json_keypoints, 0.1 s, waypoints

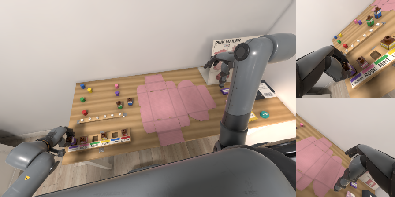R 436 -382 321, 0 0 -100, 100 0 0, 96, tips 17 -13 122, 29 106 123, 6 107 125, -18 107 121. L 374 334 79, 0 0 -100, -100 9 0, 23, tips 17 -26 124, 25 -67 125, 6 -65 125, -13 -42 56. Base. Camera 120 -15 712, 54 -12 -83, -21 -98 0
{"right": {"points": [436.1, -381.6, 440.7, 378.1, -381.6, 320.7, 494.1, -381.6, 320.6], "thumb": [16.9, -12.7, 121.9], "index": [29.1, 106.0, 123.5], "middle": [5.6, 107.0, 124.6], "ring": [-18.0, 106.8, 121.1]}, "left": {"points": [373.8, 334.1, 198.5, 352.4, 336.2, 78.5, 395.2, 332.5, 78.5], "thumb": [16.7, -26.4, 123.6], "index": [25.3, -66.7, 124.8], "middle": [5.6, -65.1, 125.1], "ring": [-13.5, -41.9, 56.3]}, "base": [0.0, 0.0, 0.000]}

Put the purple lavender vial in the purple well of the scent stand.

{"right": {"points": [435.8, -381.8, 440.3, 377.8, -381.8, 320.3, 493.8, -381.8, 320.3]}, "left": {"points": [372.8, 333.9, 194.6, 358.5, 335.5, 74.6, 387.1, 332.7, 74.6], "thumb": [17.8, -42.7, 119.6], "index": [24.3, -59.8, 123.4], "middle": [5.6, -56.0, 121.9], "ring": [-13.3, -42.0, 56.2]}}
